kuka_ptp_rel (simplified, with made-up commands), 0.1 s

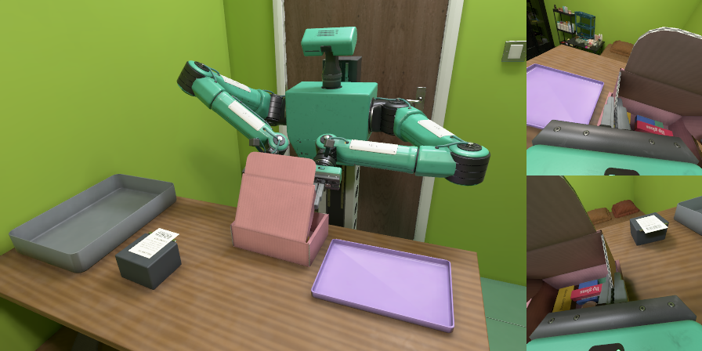R joints 123 23 -127 125 39 -76 125, 615 -98 119, 88 -7 -46, -10 -99 -5, 3. L joints 87 34 -88 125 21 -95 93, 623 104 142, 92 7 -40, 10 -99 5, 3. Torso joints 531. Base. Camera 1399 345 621, -81 -40 -43, -42 91 -7

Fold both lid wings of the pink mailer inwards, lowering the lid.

R: PTP_REL {A1 -2.68, A2 0.23, A3 -0.04, A4 0.93, A5 -5.45, A6 -3.94, A7 0.49}
R: GRIP(3.1)
L: PTP_REL {A1 -0.85, A2 0.40, A3 -2.58, A4 1.10, A5 -5.98, A6 -0.07, A7 1.84}
L: GRIP(3.2)
